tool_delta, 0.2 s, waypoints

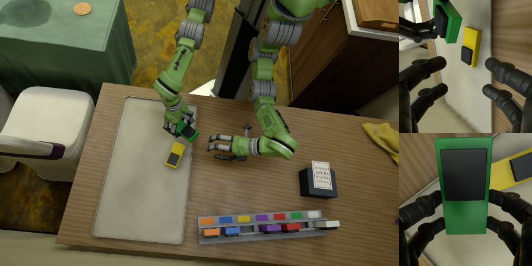R 8 876 380, 18 98 -12, -63 2 -77, 46, tips 19 -31 146, 18 31 146, -18 31 146, -18 -31 146. L 138 825 272, -75 64 15, 62 76 -17, 44, tips 19 30 146, 18 -30 146, -18 -30 146, -18 30 146. Base. Camera 981, 9 92 37, 100 -10 0

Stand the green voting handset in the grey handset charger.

R449516476502509492485t500522493i500468488m500469489r500532489 L521462542523518508499m500500500 B500500500
